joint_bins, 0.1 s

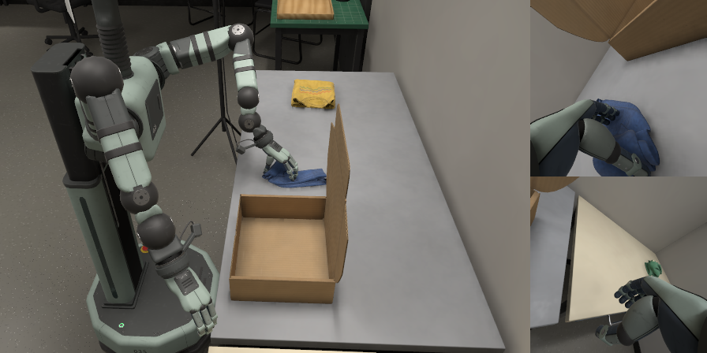R joints 166 27 -56 116 -6 2 -12, 336 -583 920, 0 1 -100, 69 -72 -1, 50, tips 13 8 104, 17 70 105, 3 71 105, -11 71 102. L joints 106 21 57 113 42 34 -27, 488 33 794, 6 -2 -100, -93 36 -6, 81, tips 12 10 103, 18 -86 105, 3 -88 105, -11 -87 102. Torso joints 651. Base. Camera 488 -1108 1702, -3 78 -63, 100 4 0

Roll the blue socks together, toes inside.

128 128 128 128 128 128 128 157 128 128 128 128 128 128 128 128 128 128 128 128 128 128 128 127 128 128 128 240 128 128 128 128 128 128 128 128 128 128 128 128 128 128 128 128
